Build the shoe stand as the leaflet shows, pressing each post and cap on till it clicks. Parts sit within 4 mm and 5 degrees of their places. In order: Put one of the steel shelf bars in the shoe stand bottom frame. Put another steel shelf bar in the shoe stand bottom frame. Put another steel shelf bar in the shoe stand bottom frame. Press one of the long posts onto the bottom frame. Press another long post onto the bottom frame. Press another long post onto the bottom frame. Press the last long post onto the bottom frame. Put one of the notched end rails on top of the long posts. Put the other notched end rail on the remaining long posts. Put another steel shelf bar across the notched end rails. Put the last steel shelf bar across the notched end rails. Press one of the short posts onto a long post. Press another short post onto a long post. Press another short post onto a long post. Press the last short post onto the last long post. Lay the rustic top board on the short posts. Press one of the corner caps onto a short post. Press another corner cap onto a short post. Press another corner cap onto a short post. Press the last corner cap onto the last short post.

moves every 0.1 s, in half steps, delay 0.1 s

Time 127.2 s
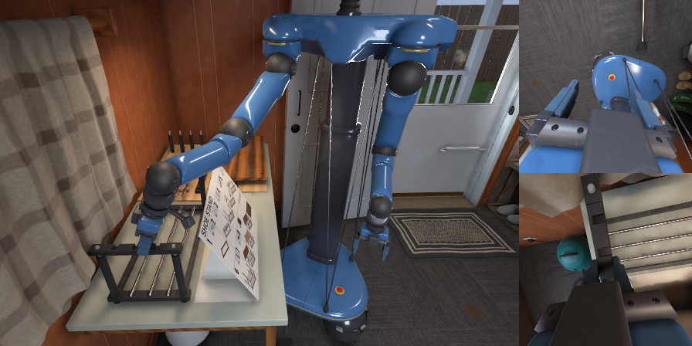C530 R422635392463593499498500600027e480583463 L603707456500600500406500533094e628629530

R500508500
hold
hold
R500500500500500500523
hold
hold
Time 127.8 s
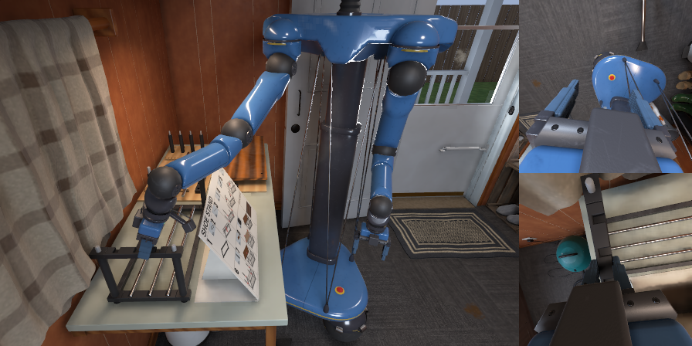C530 R422638392463593499498500600027e480583463 L603707456500600500406500533094e628629530

R502496501
R508482502
R513468504500502500500
R514458508500504500500
R513460520502508501500
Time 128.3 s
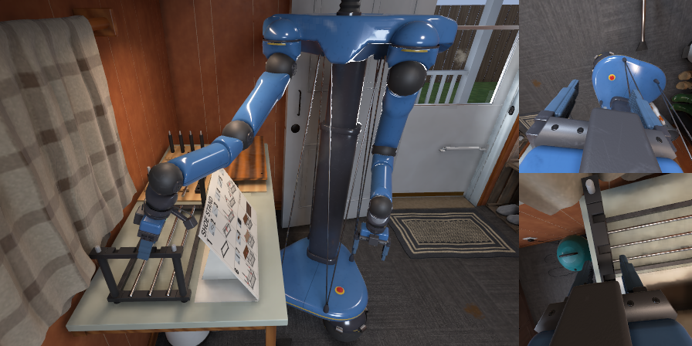C530 R423634392463593499499500600050e481585464 L603707456500600500406500533094e628629530

R503480542502516501500
R493500562501522502497
R487510575501526502500
R487508575501526502500
R490506559502520501500
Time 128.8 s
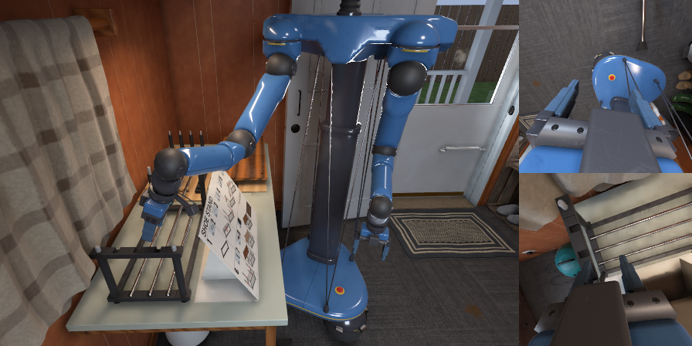C530 R423630405462592506515500599048e482596470 L603707456500600500406500533094e628629530

R494504538502514501500
R497502518502508501500
hold
R500500500
hold
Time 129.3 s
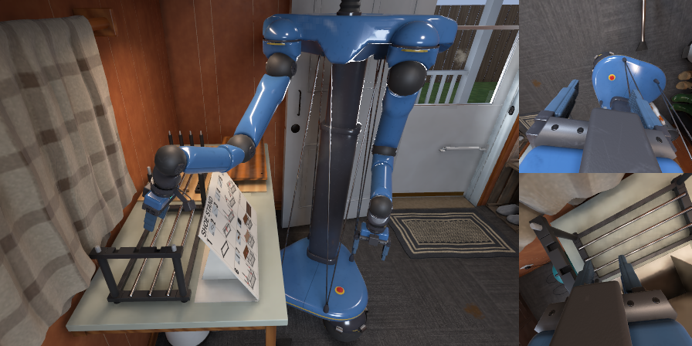C530 R421631414462592511526499597047e481601474 L603707456500600500406500533094e628629530

B500500499
B499502492
B496505479
B493509464
B492513451
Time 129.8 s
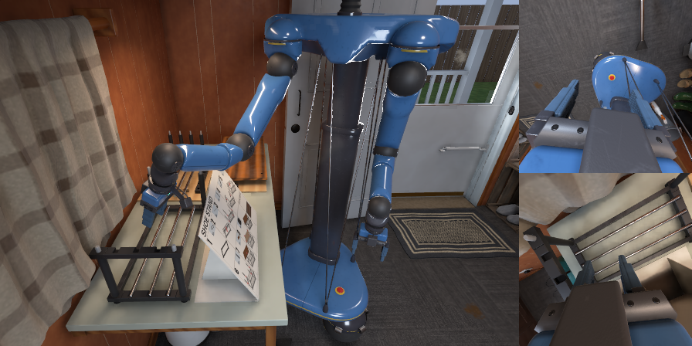C530 R418632421463592513530499595047e481601477 L601707455500600500407500537094e629629528

B490516441
B489517434
B489518431
B489518431
B490516436
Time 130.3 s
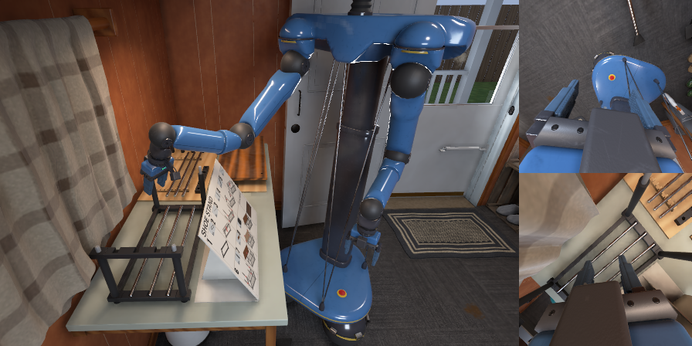C530 R407631463467592521552499585047e481601501 L592707452500600500419500559094e637629517

B491514443
B492512453
B494509465
B497505480
hold
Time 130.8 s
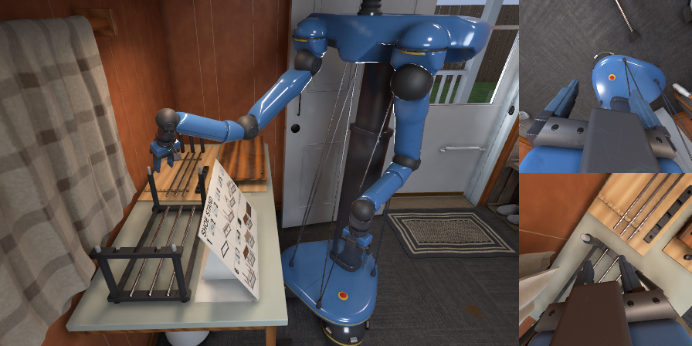C530 R405631496471592527567499574047e485601521 L585707451500600500431500573094e641629505

hold
hold
hold
hold
hold
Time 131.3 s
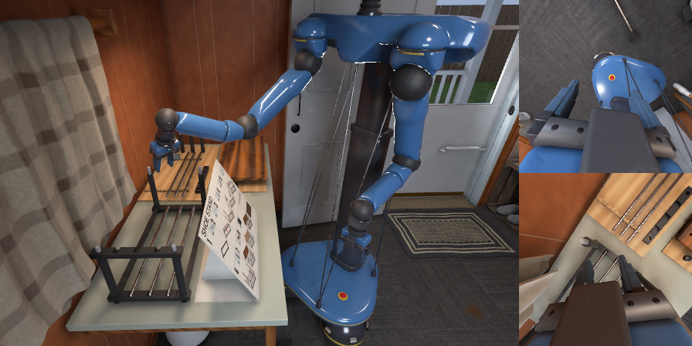C530 R404631497472592527567499574047e485601522 L585707451500600500431500573094e641629504

hold
hold
hold
R506510517500506500500
R512522538502514500500
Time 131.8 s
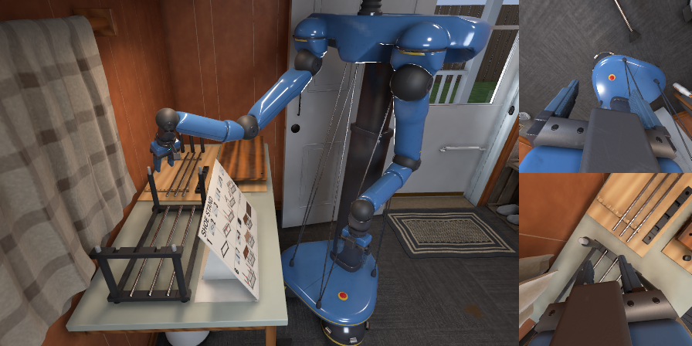C530 R405631497472592527568499574047e485601522 L585707451500600500431500573094e641629505

R518536560502522502500
R523546575502528502500
R527550584502532502500
R528550586502532502500
R528550586504532501500
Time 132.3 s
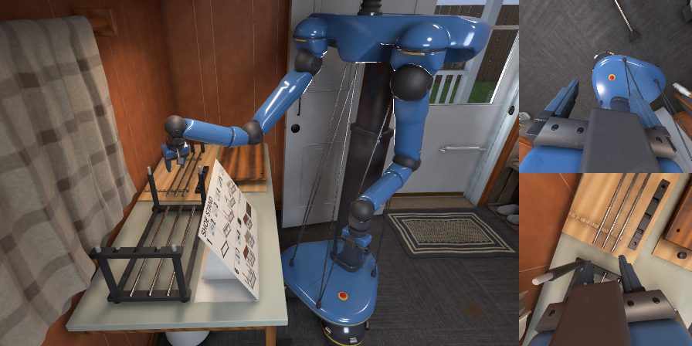C530 R410643516478591535584499555047e490611531 L585707451500600500431500573094e641629504

R530548586504532501500
R530546586504532501500
R530548586504532501500
R532548585502532502500
R532548585502532502500
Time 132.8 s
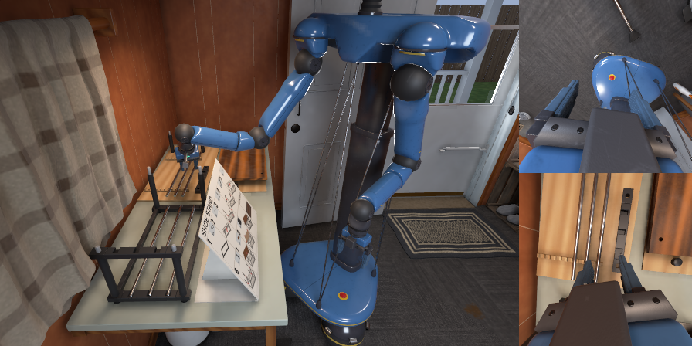C530 R418657540490590543596499526047e497620542 L585707451500600500431500573094e641629505

R531546581502530502500
R527544574502528502500
R521532553502522502500
R515520532502514502500
R508510517
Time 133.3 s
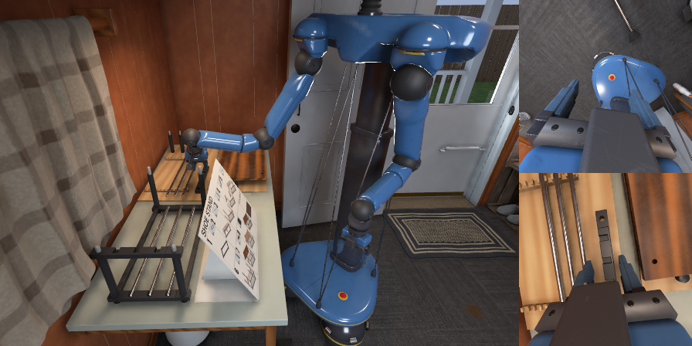C530 R426668560500589546600500501047e502626551 L585707451500600500431500573094e641629505

R504504507502502500500
hold
hold
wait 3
R498518509
R497536517498500500500
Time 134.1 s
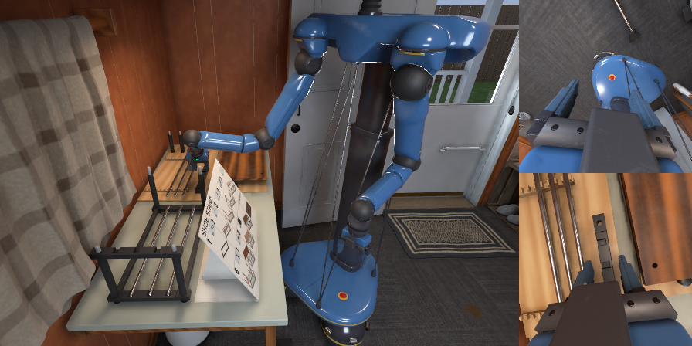C530 R426669561500588547600500499047e503626552 L585707451500600500431500573094e641629504

R499544523
R499544523
R500540520
R501530516
R502514508
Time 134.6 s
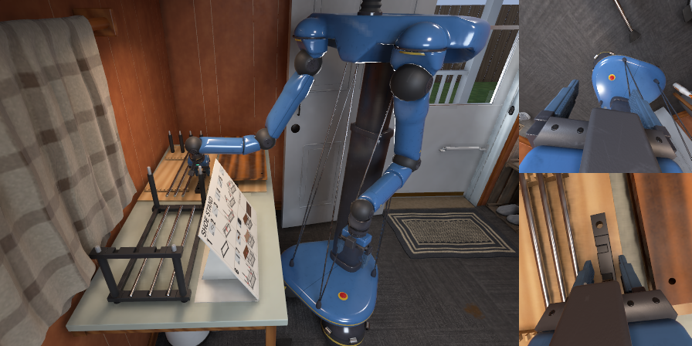C530 R426680567501589546600500499047e504627554 L585707451500600500431500573094e641629505

hold
R500500500
R500500500500500500460
R500500500500500500460
R500498500500500500460
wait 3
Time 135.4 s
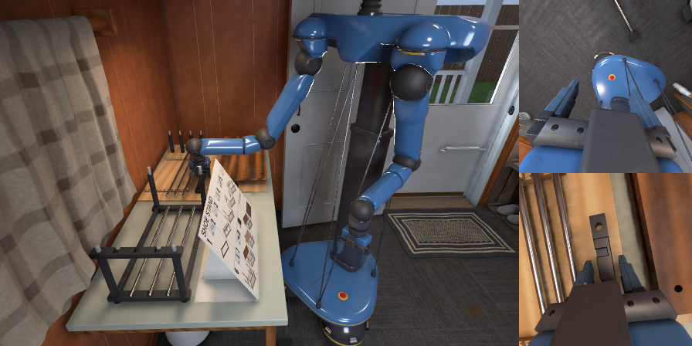C530 R426682568500589546600500499047e504627555 L585707451500600500431500573094e641629504

hold
hold
R500500500500500500468
hold
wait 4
R500480500
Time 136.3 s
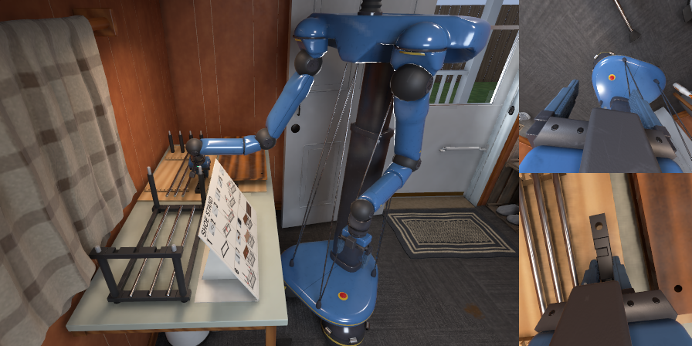C530 R426682568500589546600500499027e504627555 L585707451500600500431500573094e641629504

R498460498500498500500
R493446487500490500500
R489440476500482500500
R483442467500474500500
R479446459502468500500
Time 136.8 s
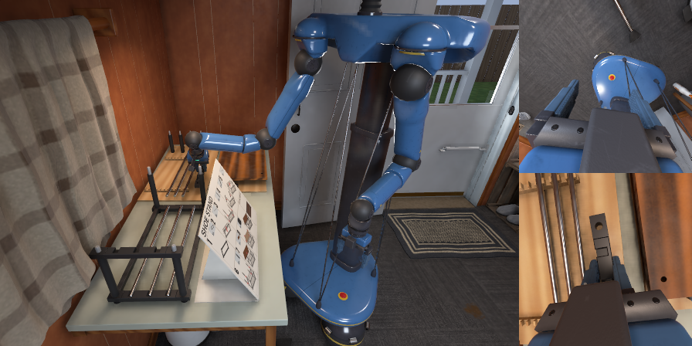C530 R424671565497589546600500507027e504627554 L585707451500600500431500573094e641629504

R476450454502464500500
R476452454500464500500
R478452453498466500500
R478450453500466500500
R476450454500464500500
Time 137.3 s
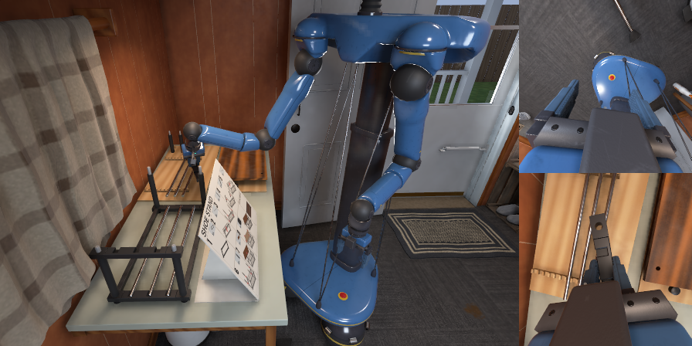C530 R418657552482588543592500539027e503626549 L585707451500600500431500573094e641629504

R478450453500464500500
R480450453500464500500
R480448453500464500500
R483450455500466500500
R487450456498466500500
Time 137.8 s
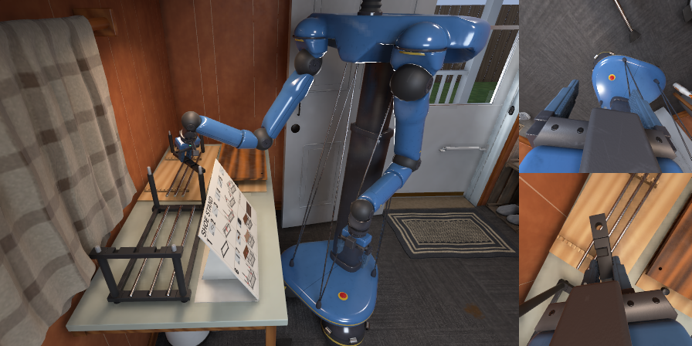C530 R412643539468588534573500568027e500623545 L585707451500600500431500573094e641629504

R493448455500464500500
R499450453500464500500
R498458449500466500500
R496466442500464500500
R491472437500464500500
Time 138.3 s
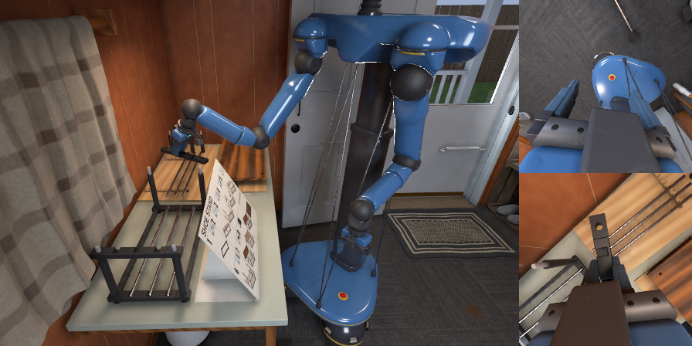C530 R410630526458588521546500589027e497620541 L585707451500600500431500573094e641629504

R488478433500464500500
R488482431500464500500
R488482433498466500500
R490486439498470500500
R492494449500474500500
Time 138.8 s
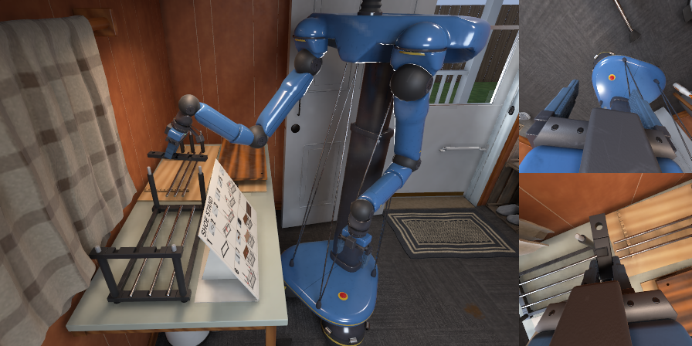C530 R407624507454588506513500599027e494616535 L585707451500600500431500573094e641629504

R493508467500482500500
R497520484500492500500
R499518496
R500510500500498500500
hold
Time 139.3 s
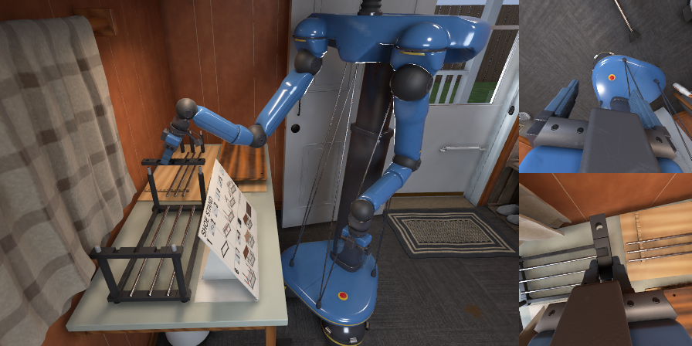C530 R406627499453588500499500600027e494615533 L585707451500600500431500573094e641629504

R502500500
hold
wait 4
R500498502
hold
hold
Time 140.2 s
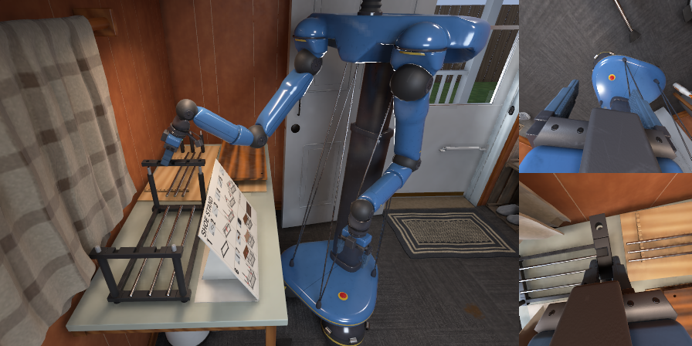C530 R406627499453588499498500600027e494615533 L585707451500600500431500573094e641629504

hold
R498506502498500498500
R499514504
R499514504
R500512502
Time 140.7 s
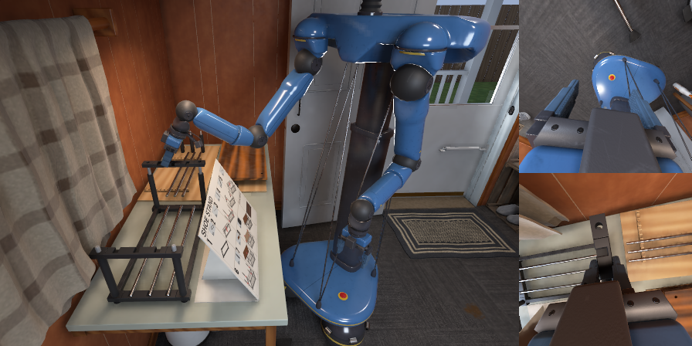C530 R406629500454589498498501600027e494616534 L585707451500600500431500573094e641629504

R500516500
R500526500
R500536500
R500546500
R500556500
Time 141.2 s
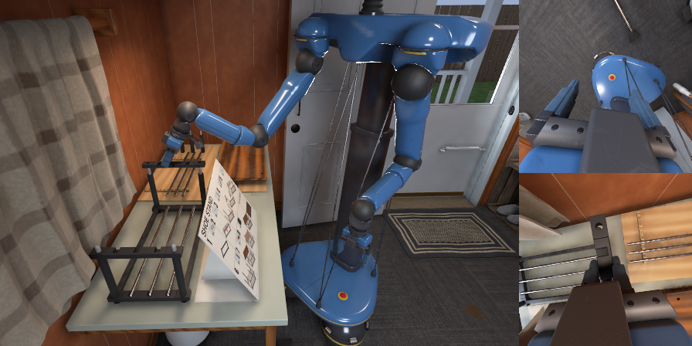C530 R406630500452588497498502600027e495616535 L586707451500600500431500573094e641629504

R500562500
R500564500
hold
hold
R500546500
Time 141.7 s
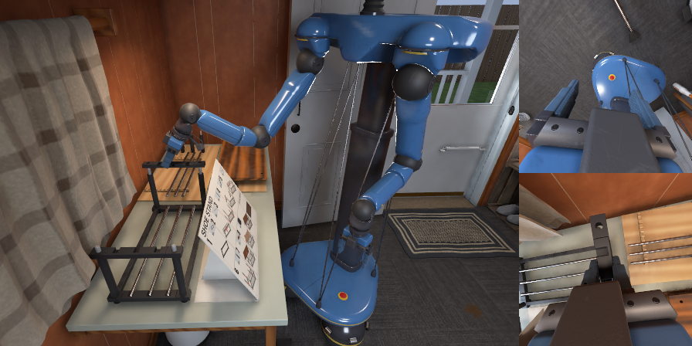C530 R406630500450586496498503600028e496617535 L586707451500600500431500573094e641629504

R500532500
R500516500
R500500500
R500490500
R500480500
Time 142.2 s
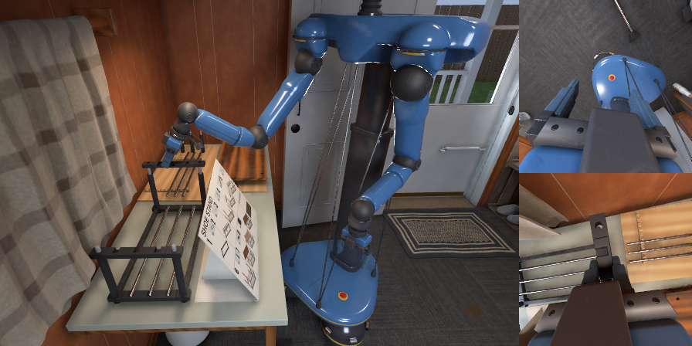C530 R406630500453588498498501600027e495617534 L585707451500600500431500573094e641629505

R502480500
R502488500
hold
R500498500
hold
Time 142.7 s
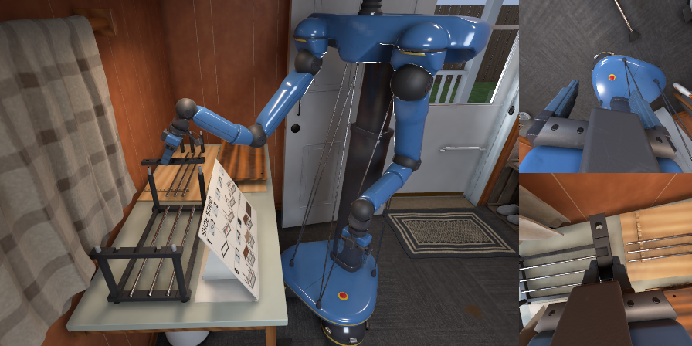C530 R406627500454589498498501600027e493615534 L585706451500600500431500573094e641629505

hold
hold
R502508500500500502500
R500516502501500506500
R500518502
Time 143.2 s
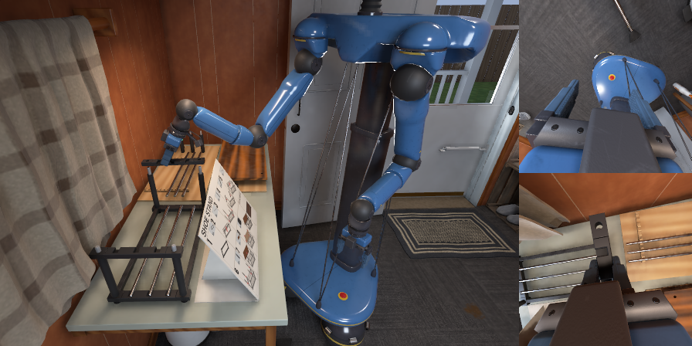C530 R406628500453588499498500600027e494615534 L585707451500600500431500573094e641629505

R500516500
R500516500
R502522500
R500534500
R500544502
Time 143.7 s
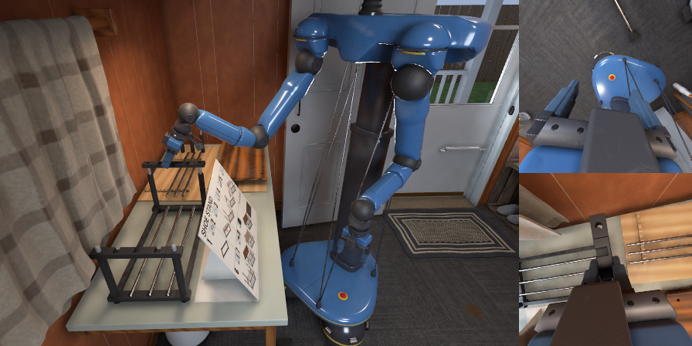C530 R406630500451587498498501600027e496617535 L585706451500600500431500573094e641629504

R500554502
R500562500
R500564500
hold
hold
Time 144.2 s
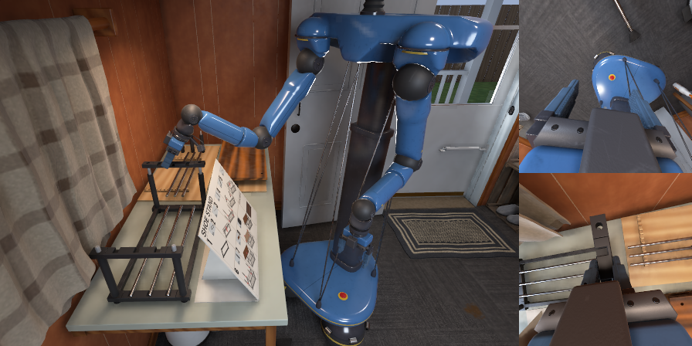C530 R406630500447585497498502600028e497618535 L586707451500600500431500573094e641629504

R500550502
R500536502
R500520500
R500506500
R502494500
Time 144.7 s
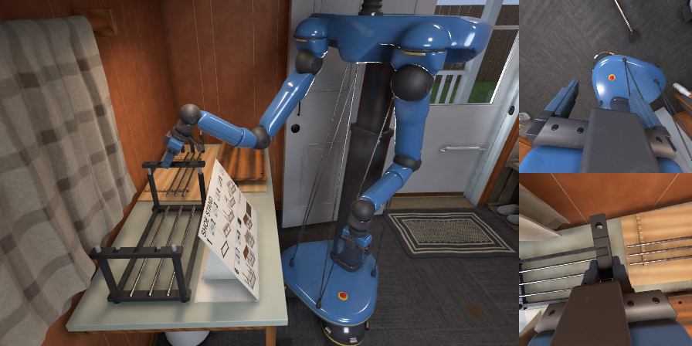C530 R406631500449586498498501600028e497618535 L585707451500600500431500573094e641629504

R502484500
R500482502
R500488502
hold
hold
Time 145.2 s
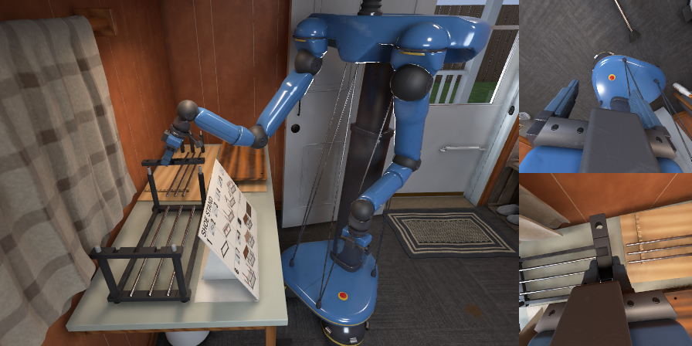C530 R406628500452587499498500600027e495616534 L585706451500600500431500573094e641629505

hold
hold
hold
R501506504501500504500
R502512508501500506500
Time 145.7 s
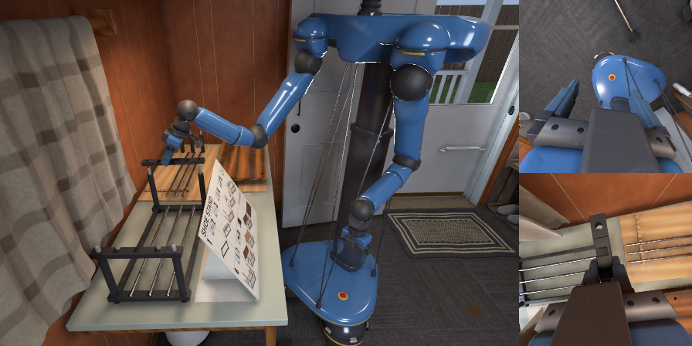C530 R405628500451587499498500600027e495616534 L585707451500600500431500573094e641629505

R501514506
R501514504
R500516502
R500522500
R500534500
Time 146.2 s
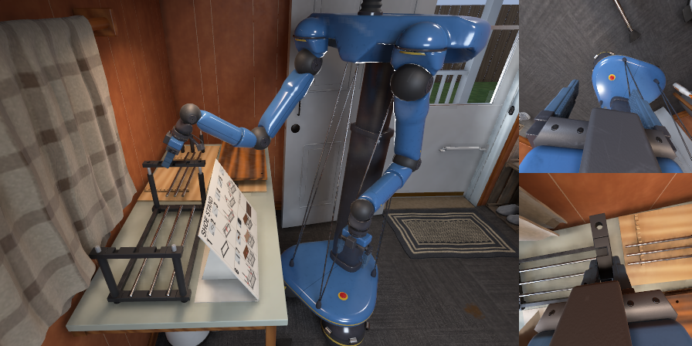C530 R406631501449586499498500600027e497618535 L585706451500600500431500573094e641629504

R500544500
R500554500
R500562500
R500564500
hold
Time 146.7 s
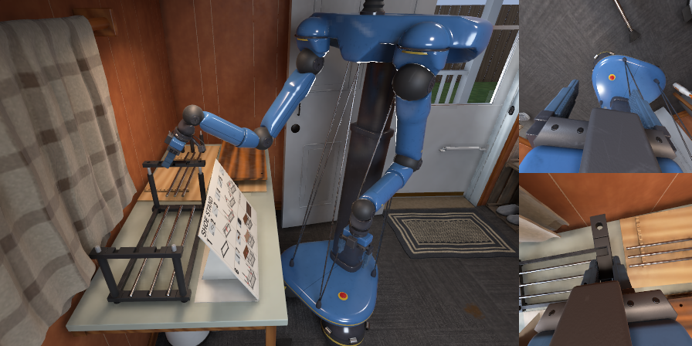C530 R406631501445584497498502600028e498619536 L586707451500600500431500573094e641629504

hold
R500548500
R500534500
R500518500
R500504500
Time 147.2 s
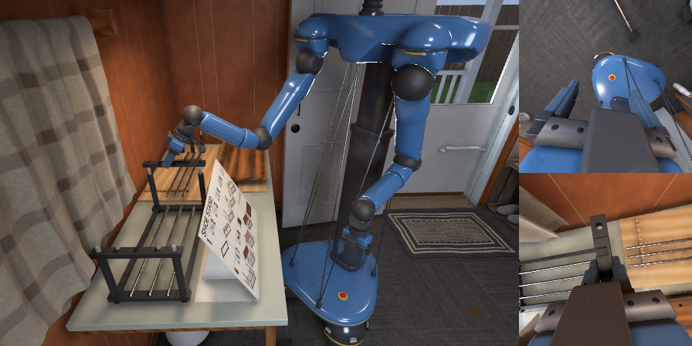C530 R406631501446584498498501600028e499620536 L585707451500600500431500573094e641629504

R500492500
R502484500
R500482500
R502488500
R502494500
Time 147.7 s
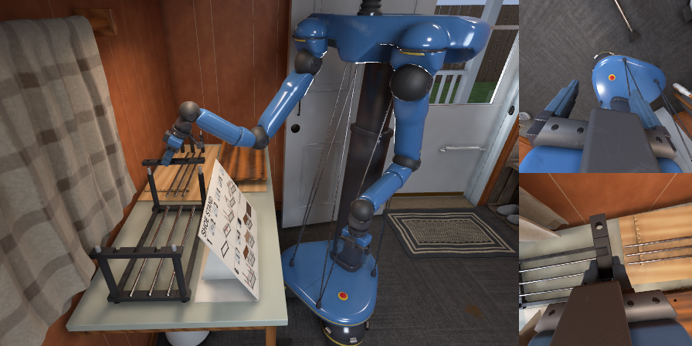C530 R406628501449586499498500600027e496618535 L585706451500600500431500573094e641629505

R500498500
hold
hold
hold
hold
R501502494500500502500
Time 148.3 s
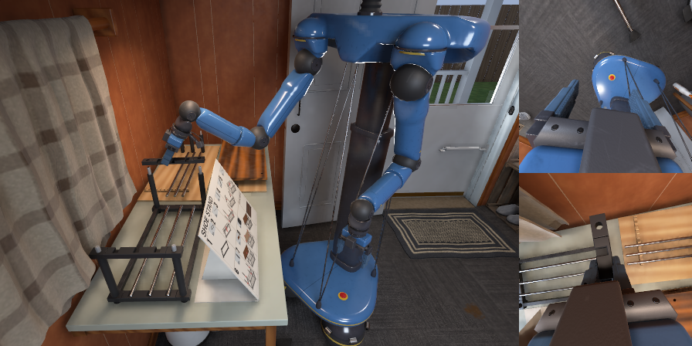C530 R406628501449586499498500600027e496617535 L585707451500600500431500573094e641629505

R502506489501498504500
R502506489
R500504492498500502500
R499502494
R500502498500500502500
